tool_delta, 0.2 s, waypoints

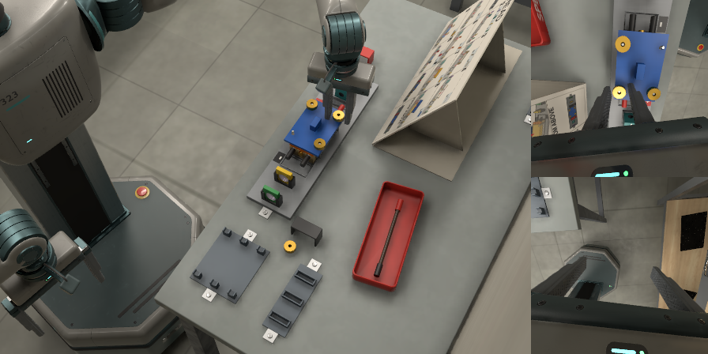R -418 1174 456, 0 100 0, -69 0 -72, 128. L 95 1246 905, 0 100 0, -94 0 33, 33. Base. Camera 2198, -4 86 52, 100 5 0

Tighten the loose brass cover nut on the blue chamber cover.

R500500500 L500499500500500561484 B500500500
